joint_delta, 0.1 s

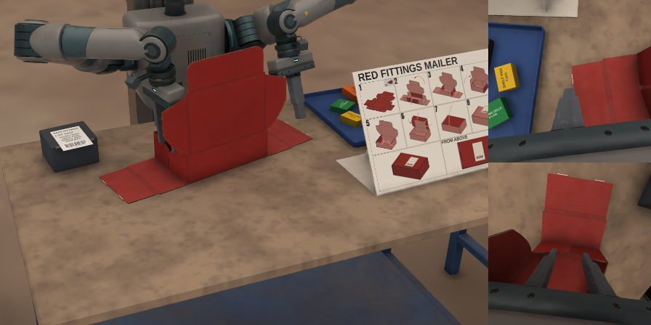R joints 120 35 -104 90 -63 92 -51, 620 -197 85, -1 7 -100, -97 -24 0, 54. L joints 134 42 -115 129 98 -77 95, 520 214 46, 34 9 -94, 24 -97 0, 0. Torso joints 464. Base. Camera 2156 -629 917, -81 33 -49, 38 93 1

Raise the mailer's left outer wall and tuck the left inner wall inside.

R492500498498502497497507 L472508479522454515523500 B500500500
